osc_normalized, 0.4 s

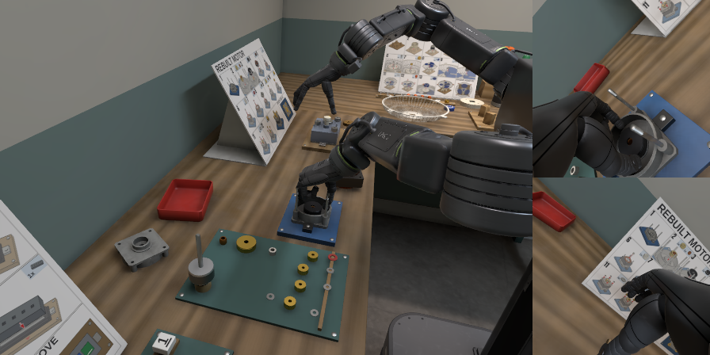R 554 -122 161, 0 0 -100, 100 0 0, 81, tips 13 -10 103, 18 89 104, 3 90 105, -11 90 102, -24 88 86. L 502 143 48, 0 0 -100, -100 8 0, 25, tips 12 -13 105, 12 -65 105, 5 -37 60, -8 -34 53, -18 -33 48. Base. Camera 433 777 482, 23 -83 -51, -96 -28 2

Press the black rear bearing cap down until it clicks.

[0.000, 0.000, 0.000, 0.000, 0.000, 0.000, -1.00, 0.000, 0.000, 0.000, 0.000, 0.000, 0.000, 0.000, 0.000, 0.000, 0.000, 0.000, 0.000, 0.000, 0.000, 0.000, 0.000, -0.001, 0.007, 0.000, 0.000, 0.000, 0.64, 0.000, -0.025, 0.000, -0.001, 0.022, 0.000, 0.000, 0.000, 0.000, 0.000, 0.000, 0.000, 0.000, 0.000, 0.000, 0.000, 0.000, 0.000]
